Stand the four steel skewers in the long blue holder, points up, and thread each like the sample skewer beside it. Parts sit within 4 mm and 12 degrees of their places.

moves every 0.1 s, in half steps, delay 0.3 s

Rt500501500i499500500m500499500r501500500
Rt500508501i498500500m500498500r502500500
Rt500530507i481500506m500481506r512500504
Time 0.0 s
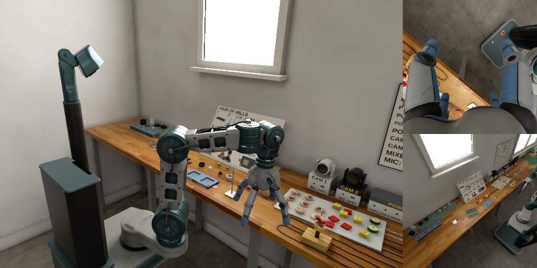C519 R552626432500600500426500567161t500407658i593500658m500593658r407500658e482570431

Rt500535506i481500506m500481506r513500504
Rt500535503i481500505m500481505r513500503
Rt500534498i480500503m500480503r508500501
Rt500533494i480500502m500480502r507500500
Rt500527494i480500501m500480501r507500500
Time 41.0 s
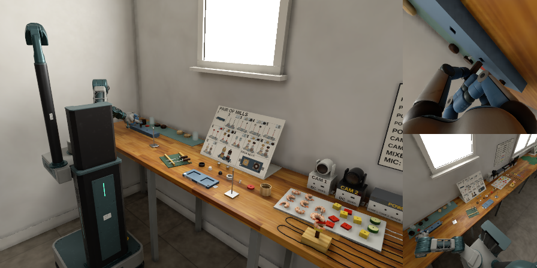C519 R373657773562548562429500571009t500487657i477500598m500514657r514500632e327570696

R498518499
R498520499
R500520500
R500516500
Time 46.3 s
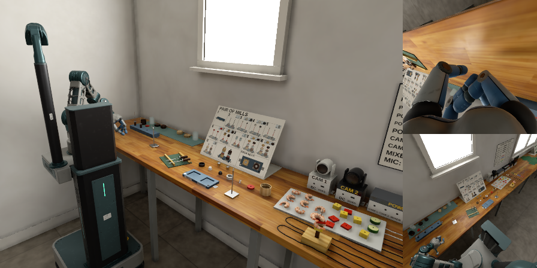C519 R361659705554583485529499596021t500480657i477500598m500520658r514500632e307553673

R573498408511546518500
R574498406512546516500
R574498406514546515500
R574500406517546514500
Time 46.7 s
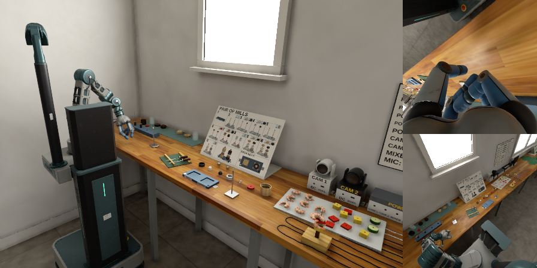C519 R378659682532591475562500579021t500480657i477500598m500520658r514500632e318551666

R572498405517546512500
R572498405517546512500
R572500403518544510500
R572500403518544508500
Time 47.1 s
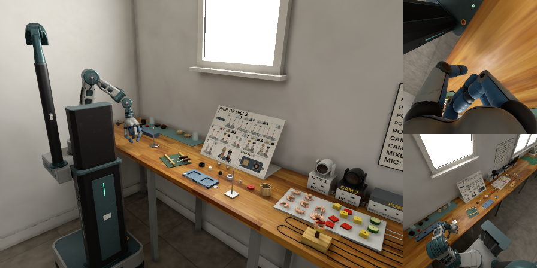C519 R392659663515597478584499554021t500480657i477500598m500520658r514500632e331550660

R572500405519546506500
R572500405520546504500
R572500403520546502500
R570500403521546500500
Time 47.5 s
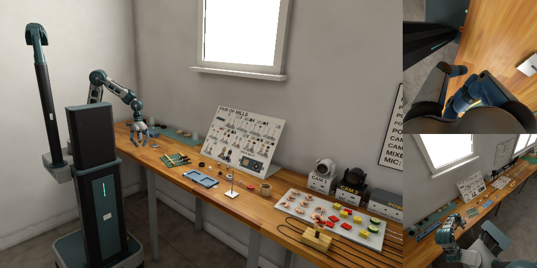C519 R405659646504599487596500528021t500480657i477500598m500520658r514500632e348551653

R570500403521544498500
R571500407522546496500
R576500411523550495500
R582500425524552491500
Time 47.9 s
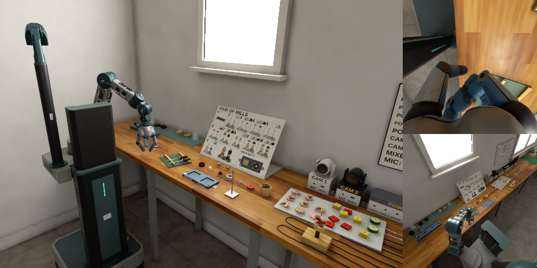C519 R420659626499600501600501495021t500480657i477500598m500520658r514500632e365554640

R589500450524554489500
R592500481523556486500
R591500512520554483500
R585500537518548483500
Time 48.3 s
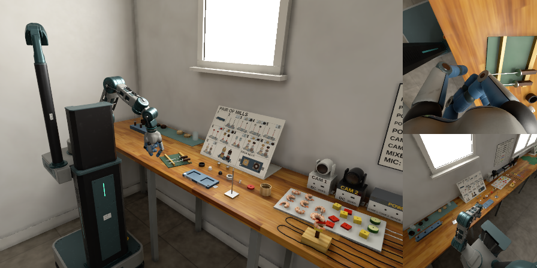C519 R436659609506598516592501460021t500480657i477500598m500520658r514500632e378559624

R577500556516542484500
R570500564513538485500
R562500563509534484500
R550500555506528487500
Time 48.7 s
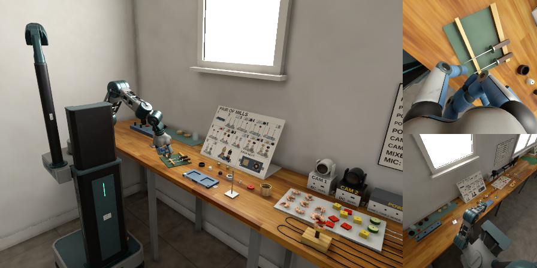C519 R455659612523594524571501429021t500480657i477500598m500520658r514500632e384562620

R539500548506522489500
R530500537505516491500
R519500525502512492500
R510498514
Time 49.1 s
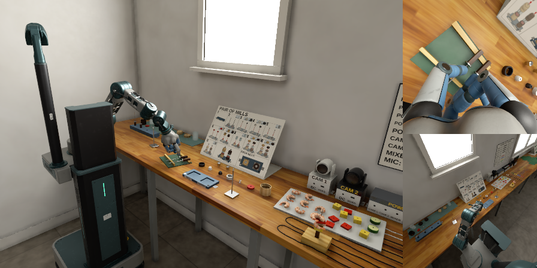C519 R468659624537590523551500414021t500480657i477500598m500520658r514500632e386563626

R504500508501502498500
hold
hold
hold
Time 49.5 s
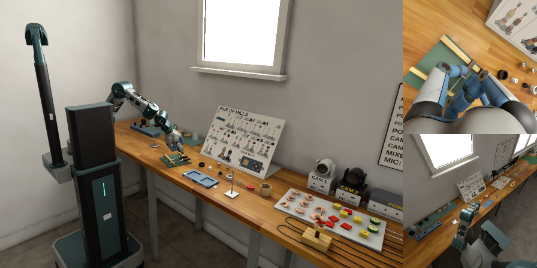C519 R471659627542588522546500411021t500480657i477500598m500520658r514500632e386564628

hold
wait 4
R500516500
R502532501
R502540501
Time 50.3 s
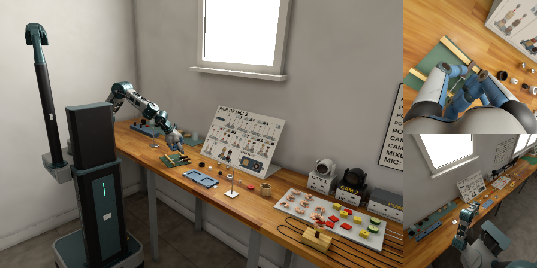C519 R471659627542588522547500411021t500480657i477500598m500520658r514500632e386564628

R502536501500498500500
R500528500
R501520498
hold
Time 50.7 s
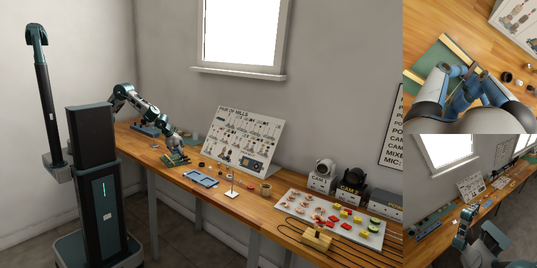C519 R472667627541588522547500412021t500480657i477500598m500520658r514500632e389567627

hold
hold
hold
hold
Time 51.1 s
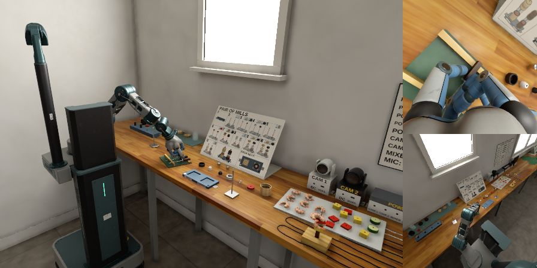C519 R472669627541588522547500412021t500480657i477500598m500520658r514500632e390568626

Rt500506500m500494500
R500500500
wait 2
Rt500502500m500497500
Rt500503500m500496499
Rt500504499m500495498
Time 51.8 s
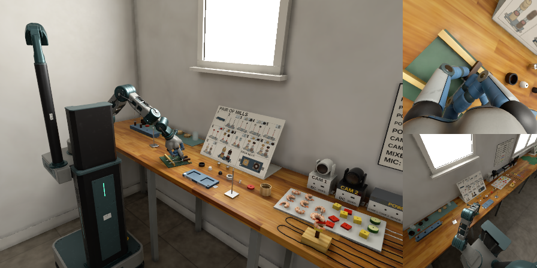C519 R472669627541588522547500412009t500486658i477500598m500514658r514500632e390568626

Rt500504498m500494497
Rt500504498m500493497
Rt500504497m500492496
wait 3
R500478500
R499452504499498502500
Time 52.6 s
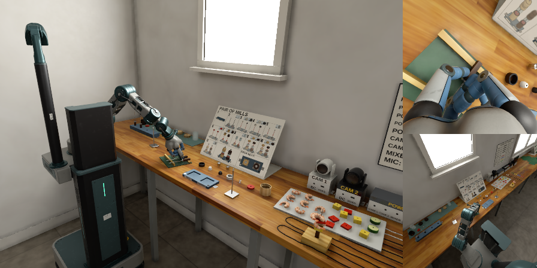C519 R472669627541588522547500412009t500486657i477500598m500514658r514500632e390568626

R491426514496490505500
R483416528495478509500
R473428546491464514500
R462448561486452517500
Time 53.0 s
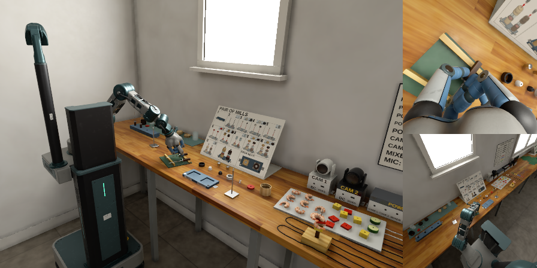C519 R471660628539589523550500413009t500486657i477500598m500514658r514500632e387564628

R456464574481442519500
R451470583479438519500
R450474585476438518500
R450476585474438515500
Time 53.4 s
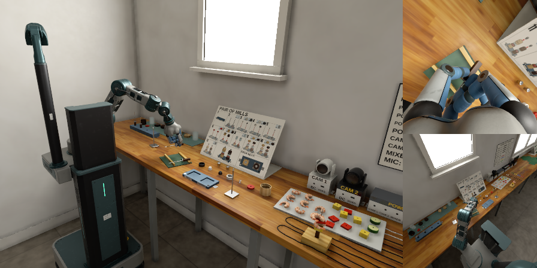C519 R462647642520595523578499437009t500486657i477500598m500514658r514500632e383560634

R450474585473436512500
R448474584472436508500
R448474586471436506500
R445474588470438503500
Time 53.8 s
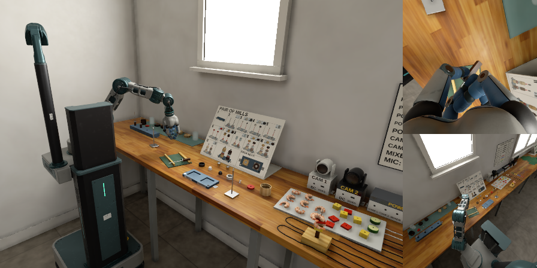C519 R452642659503599510597499477009t500486657i477500598m500514658r514500632e381560645

R445476588469438499500
R443480587470438495500
R442486585471436491500
R444490585472436489500
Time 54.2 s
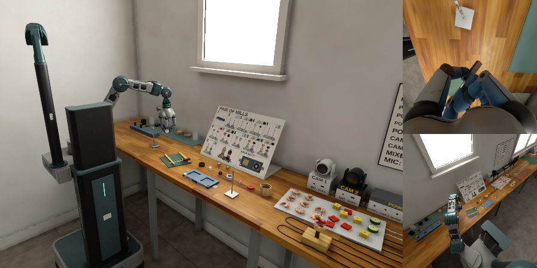C519 R442637674502600493599499516009t500486657i477500598m500514658r514500632e373558660

R443496583471438487500
R443500583474438483500
R443506583477436480500
R443512583480436477500
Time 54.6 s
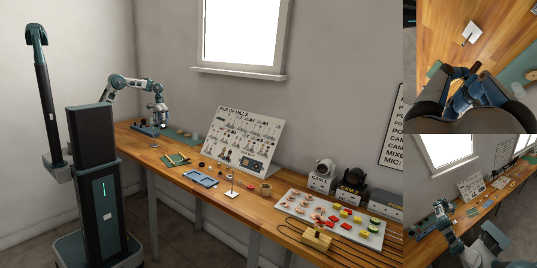C519 R431635691516596478582499557009t500486657i477500598m500514658r514500632e362557672

R443518581482438476500
R443520581485438474500
R442522578489438474500
R442526578494438473500
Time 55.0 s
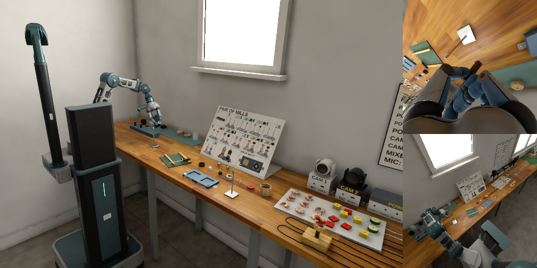C519 R420637708541588478548500588009t500486657i477500598m500514658r514500632e347556678

R444526577496438472500
R444526577499438470500
R445526575503440471500
R449526570506442475500
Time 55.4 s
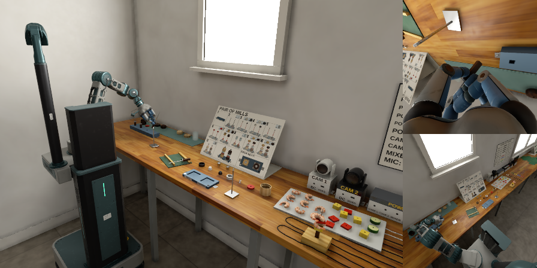C519 R409642724564577496506500600009t500486657i477500598m500514658r514500632e335555680

R454524565509446478500
R460522561510450480500
R462522553510454482500
R469520547509460484500
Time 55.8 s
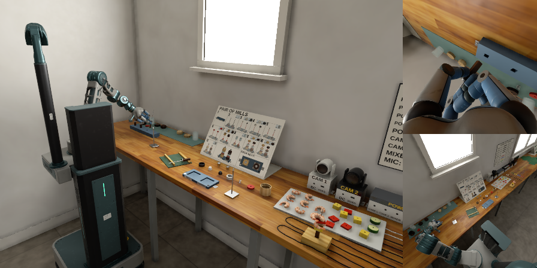C519 R399646740572564527465500594009t500486657i477500598m500514658r514500632e328555682

R475516540510466488500
R478514537509470490500
R481518528509474492500
R485522521506480494500
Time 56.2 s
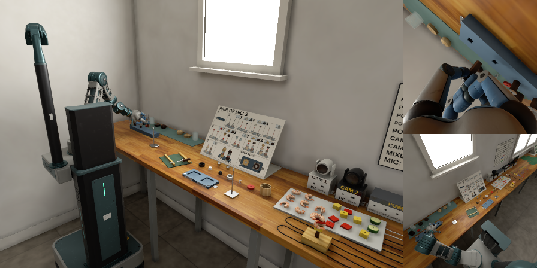C519 R392650752567552553438500578009t500486657i477500598m500514658r514500632e329557686

R492524512503488497500
R496520505
R499512502
R500504500
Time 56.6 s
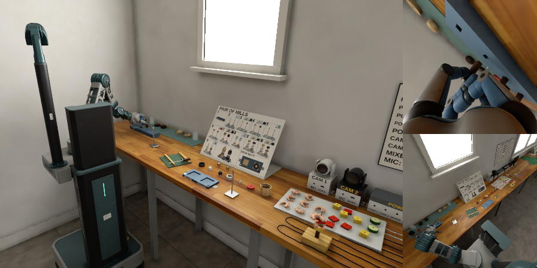C519 R389654756562548562429501570009t500486657i477500598m500514658r514500632e331560691

hold
hold
hold
R500504500504498501500
R501506503
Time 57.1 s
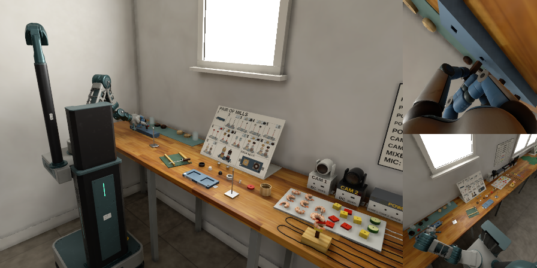C519 R389656757562547563428500570009t500486657i477500598m500514658r514500632e332561692

R502510501503498503500
R500510500
R500510500500500500500
R500512500
R500516500
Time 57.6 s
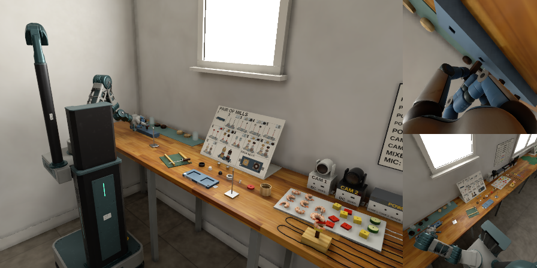C519 R389657757560547565428497569009t500486657i477500598m500514658r514500632e333562693

R500518500
R500520500
R500520500
R500516500
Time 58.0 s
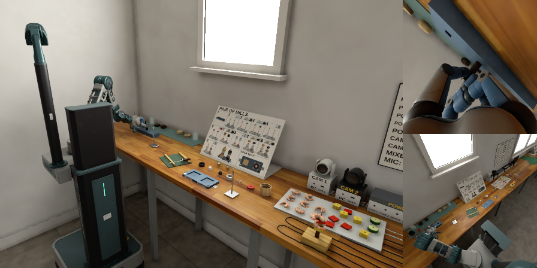C519 R389660757560547565428498569009t500486657i477500598m500514658r514500632e334565696

R500510500
hold
hold
Rt500494500m500506500
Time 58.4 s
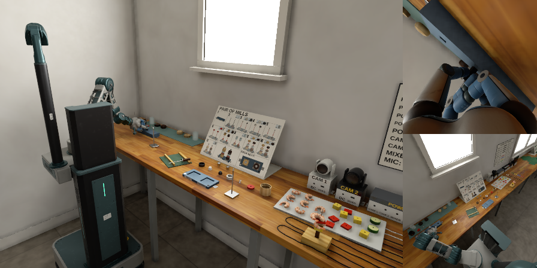C519 R389664757560547565428498569009t500486657i477500598m500514658r514500632e334567699

Rt500491500m500508500
Rt500488500
Rt500496500
Rt500502500m500501500
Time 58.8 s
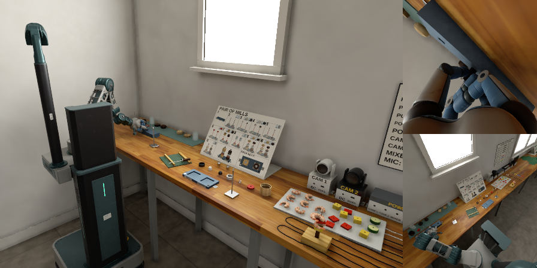C519 R389664757560547565428498569020t500480657i477500598m500519658r514500632e334568699

Rm500499500
hold
hold
hold
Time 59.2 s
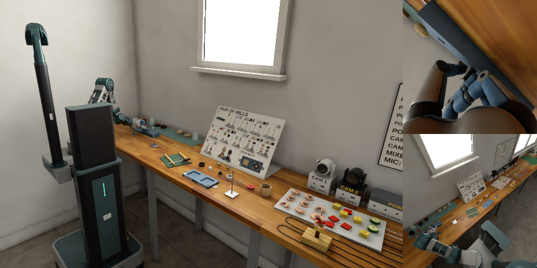C519 R389664757560547565428498569023t500479657i477500598m500521658r514500632e334568699

R486492485
R468484467499504502500
R450480446497514503500
R437482432493524508500
R430488423490536512500
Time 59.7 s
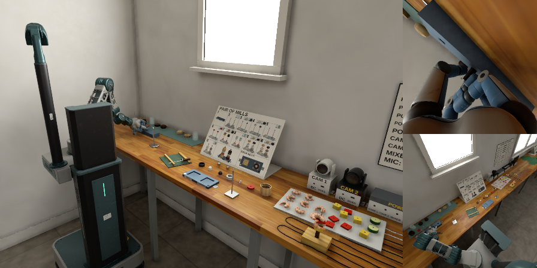C519 R386662754561547564428498570022t500480657i477500598m500520658r514500632e331566697

R430490417487544515500
R431492411486550517500
R441492408487554521500
R460494399490558524500e448478438
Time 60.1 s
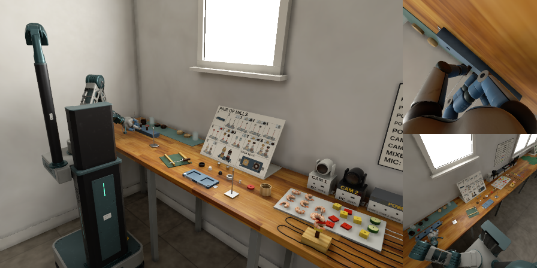C519 R374660740568554550442497581022t500480657i477500598m500520658r514500632e313560690

R479496395492558525500e465482437
R503496392494558525500e488486444
R527496395496558526500e509488450
R548498402498554527500
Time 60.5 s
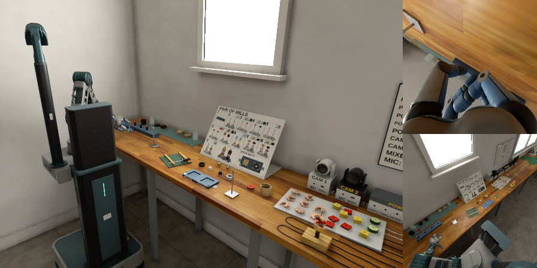C519 R364659717570569516481497598022t500480657i477500598m500520658r514500632e301555677

R557498405501550523500
R565498405504550522500
R569498406505548523500
R569498408508546521500
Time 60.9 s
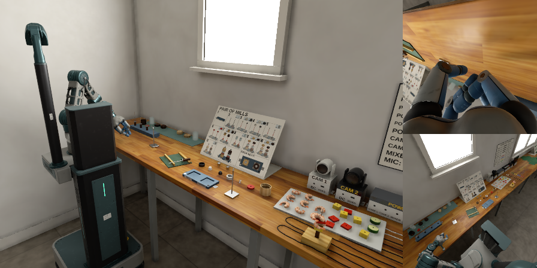C519 R370659698560580493515498599022t500480657i477500598m500520658r514500632e306552668

R569498408509546519500
R569500408509548518500
R569500408511548518500
R567498406514546517500
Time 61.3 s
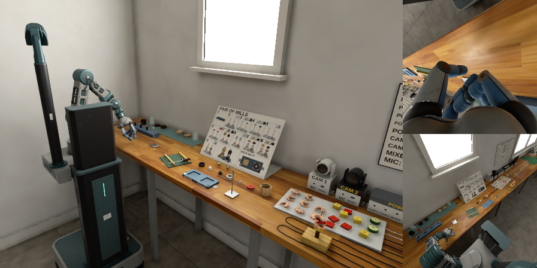C519 R385659676540589478551498586022t500480657i477500598m500520658r514500632e318550663

R567498406516546516500
R567498406517546512500
R569500406517546512500
R567500406518546510500
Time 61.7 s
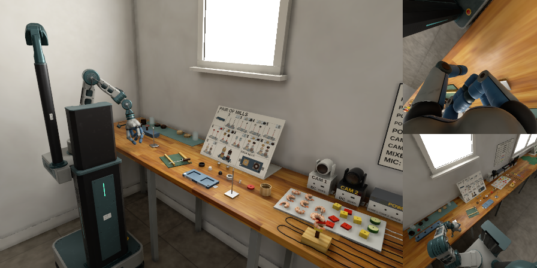C519 R398659656520595477577499563022t500480657i477500598m500520658r514500632e333550659

R565500405518546508500
R566500403521546507500
R566500403522546505500
R568500404520546502500
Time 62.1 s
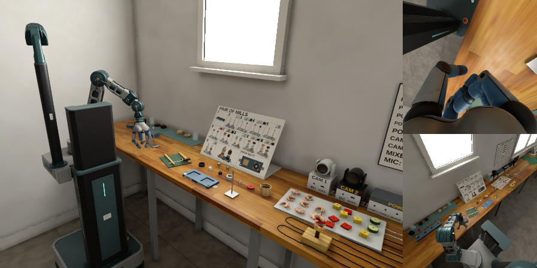C519 R410659640508598483593499538022t500480657i477500598m500520658r514500632e350552652

R565500405520546502500
R565500405521546498500
R567500408522548496500
R572500418525552495500
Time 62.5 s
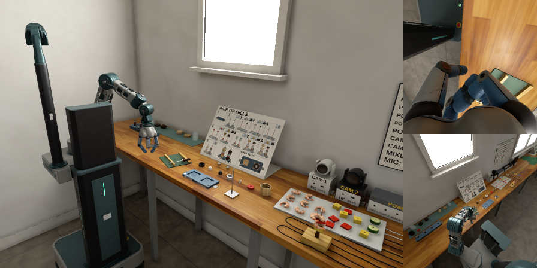C519 R424659620501600497600499505022t500480657i477500598m500520658r514500632e368555639

R580500431526554491500
R587502458524556489500
R586500487523554486500
R583500518521550486500
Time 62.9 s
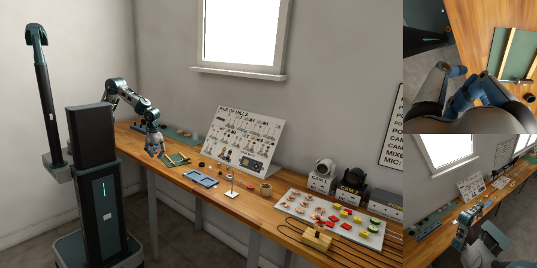C519 R441659601505599514594500465022t500480657i477500598m500520658r514500632e381561621

R577500537517548485500
R572500552516544484500
R564500562514538483500
R557500560511532485500
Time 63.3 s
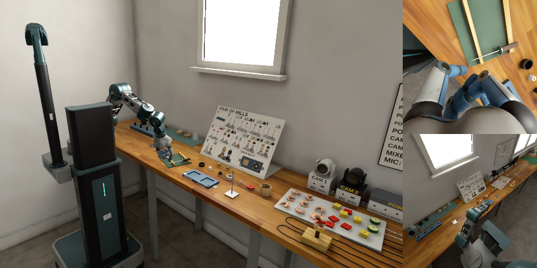C519 R456659600518596523577501436022t500480657i477500598m500520658r514500632e388565614

R550500555508528488500
R540500546506522489500
R530500537503518490500
R519500525502512492500
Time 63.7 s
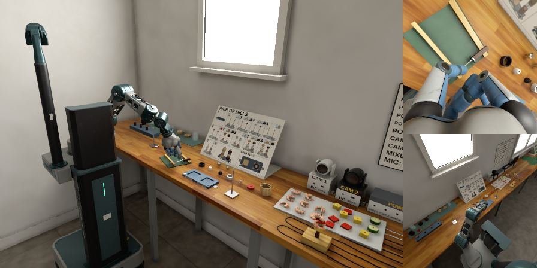C519 R470659611533591524557501418022t500480657i477500598m500520658r514500632e390566618

R514500517501508496500
hold
hold
hold
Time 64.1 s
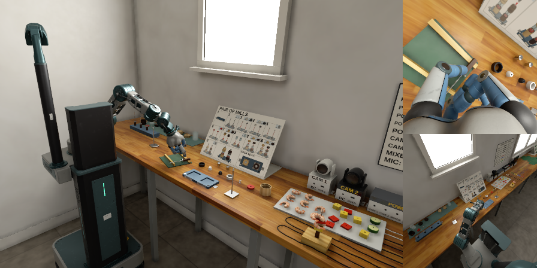C519 R476659617541589522547500412022t500480657i477500598m500520658r514500632e390567622

hold
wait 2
R500516500
R502532501501500498500
R501540503
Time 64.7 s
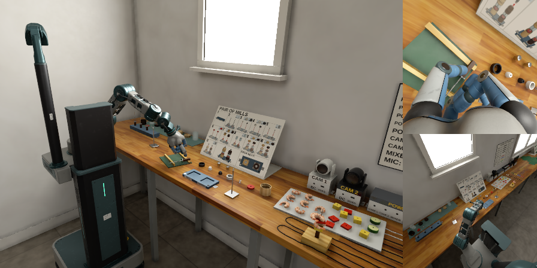C519 R476659618541588522547500412022t500480657i477500598m500520658r514500632e390567622

R502536501
R500528500
R500520500
R500510500
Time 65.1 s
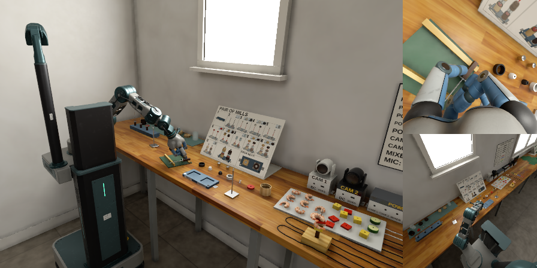C519 R476665618542588522547500412022t500480657i477500598m500520658r514500632e393569621

hold
hold
hold
hold
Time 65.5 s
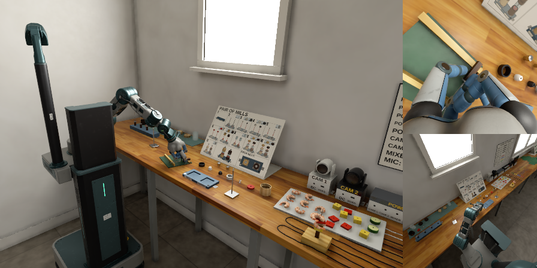C519 R477669618542588522547500412022t500480657i477500598m500520658r514500632e394571621

Rt500507501m500494500
hold
Rt500505500
hold
Rt500501499m500496499
Rt500502499m500495499
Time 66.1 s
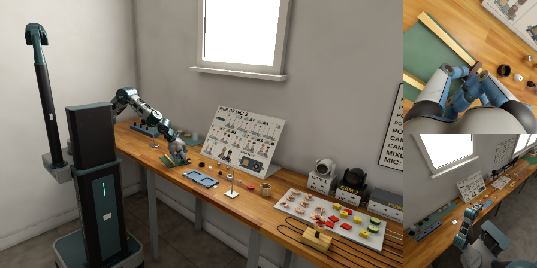C519 R477669618542588522547500412011t500486658i477500598m500516658r514500632e394571621

Rt500503499m500494498
Rt500504498m500493497
Rt500505498m500493496
hold
hold
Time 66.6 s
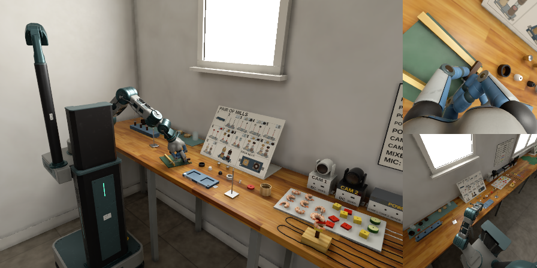C519 R477669618542588522547500412010t500485658i477500598m500514658r514500632e394571621

R498478499
R498454499
R496426505499496502500
R494410513498488506500
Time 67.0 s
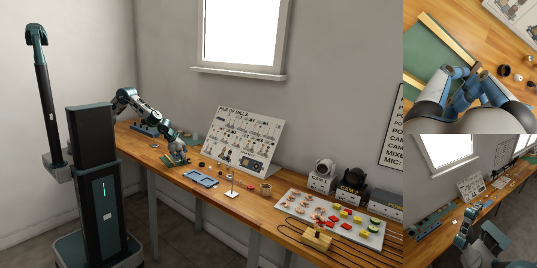C519 R477668618542588522547500412009t500486658i477500598m500514658r514500632e393570621

R484416531494474511500
R474434549489462515500
R467454565486450519500
R463466572481442519500
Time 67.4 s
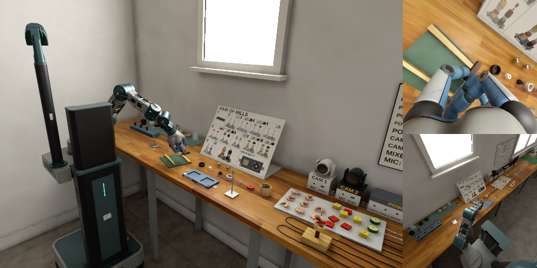C519 R475653620539589523551500414009t500486658i477500598m500514658r514500632e389564623

R460474575479438519500
R458474579478438516500
R458476579477440514500
R458476581474438511500
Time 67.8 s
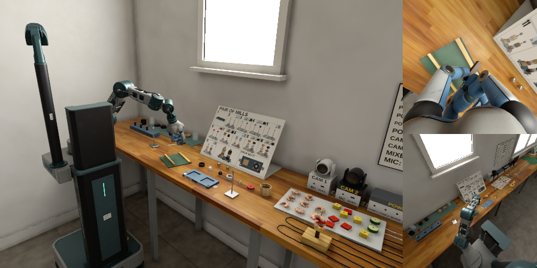C519 R467643635516596522582499443009t500486658i477500598m500514658r514500632e389562630

R456476580472438508500
R456476580471438506500
R456476580472440502500
R453478582471440499500
